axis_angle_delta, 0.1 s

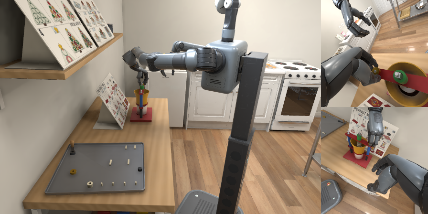R 514 -257 273, -32 13 -94, 83 51 -21, 40, tips 17 18 124, 26 75 125, 6 75 124, -15 75 121. L 633 -76 227, 0 -1 -100, 30 96 -1, 23, tips 16 -24 124, 25 -64 125, 6 -63 125, -14 -42 57. Base. Camera -257 1271 739, 44 -81 -40, -87 -49 3

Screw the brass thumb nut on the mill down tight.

right position: 0.0 0.1 0.0; rotation: -0.99 -0.12 0.08 0.1; gripper: 4.0; thumb: 0.0 0.0 0.0; index: 0.0 0.0 0.0; middle: 0.0 0.0 0.0; ring: 0.0 0.0 0.0
left position: 0.0 0.1 0.0; rotation: 0.02 0.00 1.00 14.2; gripper: 2.5; thumb: 0.1 0.1 0.0; index: 0.0 -0.2 0.0; middle: 0.0 -0.2 0.0; ring: 0.0 0.0 0.0
base: 0.0 0.0 0.0
